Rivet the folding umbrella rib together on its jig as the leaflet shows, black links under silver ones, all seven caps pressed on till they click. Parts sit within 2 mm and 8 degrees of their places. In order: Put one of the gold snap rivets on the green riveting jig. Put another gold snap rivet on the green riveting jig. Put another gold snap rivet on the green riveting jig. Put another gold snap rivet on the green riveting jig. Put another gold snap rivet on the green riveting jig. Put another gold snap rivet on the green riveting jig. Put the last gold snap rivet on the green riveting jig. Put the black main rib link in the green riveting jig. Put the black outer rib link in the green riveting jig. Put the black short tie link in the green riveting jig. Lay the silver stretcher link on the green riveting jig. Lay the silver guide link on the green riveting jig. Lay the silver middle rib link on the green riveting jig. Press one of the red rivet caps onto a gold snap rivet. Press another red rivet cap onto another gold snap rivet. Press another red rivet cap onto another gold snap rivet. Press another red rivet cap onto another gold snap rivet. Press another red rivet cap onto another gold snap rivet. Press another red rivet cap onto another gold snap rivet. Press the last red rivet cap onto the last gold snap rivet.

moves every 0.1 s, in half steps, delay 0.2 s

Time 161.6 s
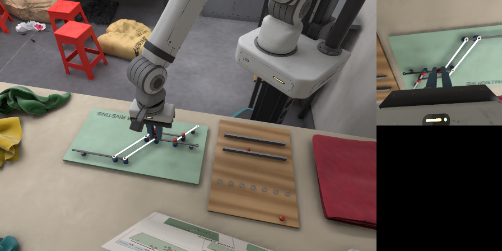C551 R475646360501600500402501519011e529527406

R477512519500500503500
R490510507
hold
hold
hold
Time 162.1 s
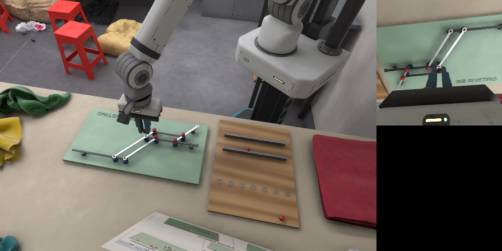C551 R471649363500600500402500519011e525529408

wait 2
R500512503
R502524504500500497500
R501526501
R500520500
R501516501
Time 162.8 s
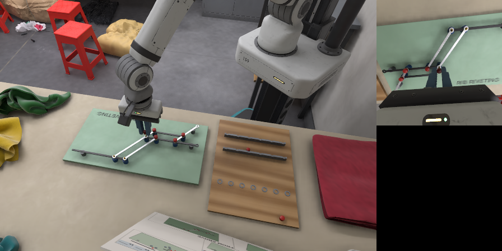C551 R471652364501600500402501519011e524532407

R500514500
R500514500
R500516500
R501518501
hold
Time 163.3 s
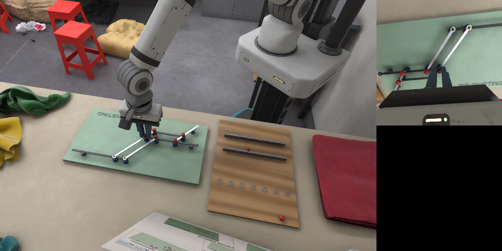C551 R471655363501600499402501519011e523533406

hold
hold
R501508501
R501500501501500499510
R501498501500500500509
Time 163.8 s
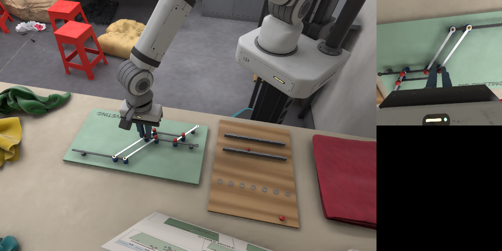C551 R471655363501600499402501519011e523533406

hold
hold
hold
hold
R500484500
R503468500
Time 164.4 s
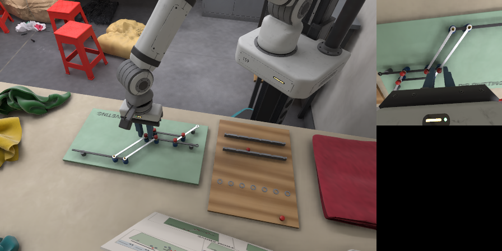C551 R471654364501600499402501519020e524532407

R524460498
R549462497
R575474493
R590490494
R597498492
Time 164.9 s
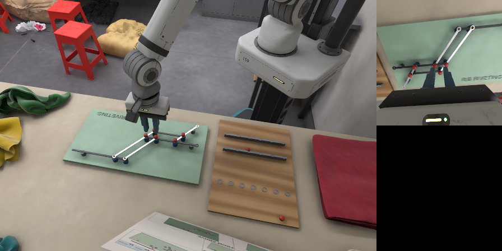C551 R481646363500600499402500519020e531524408

R597500492
R597500492
R597500492
R599500491
R599498491
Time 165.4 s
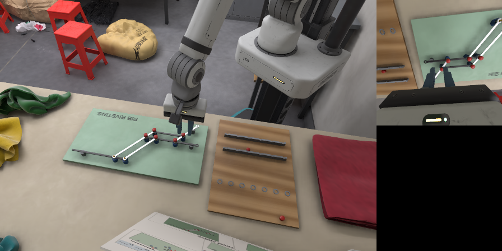C551 R507646360500600500402500519020e545515406

R597498492
R597500492
R597500492
R597502492
R593510494
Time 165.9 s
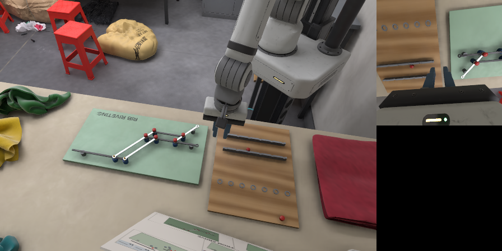C551 R536646358500600500402500519020e558510404

R583520493
R556532495
R531538499
R513530498500500500500
R504518498
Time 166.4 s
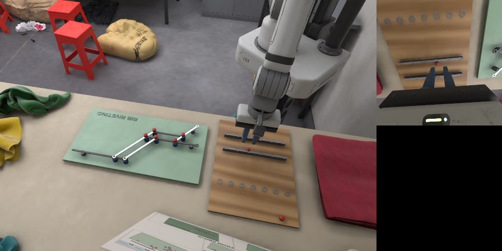C551 R552652357500600500402500519020e566512398

hold
hold
hold
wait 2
R500516500
R501530501
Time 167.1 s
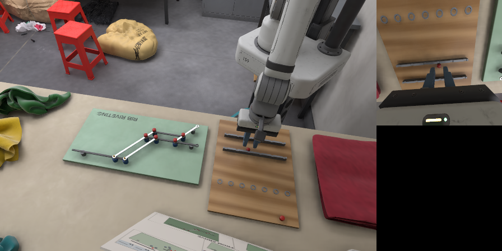C551 R552655356500600500402500519020e566513396

R500530500501500499500
R500520500
R500510500
R500504500
hold
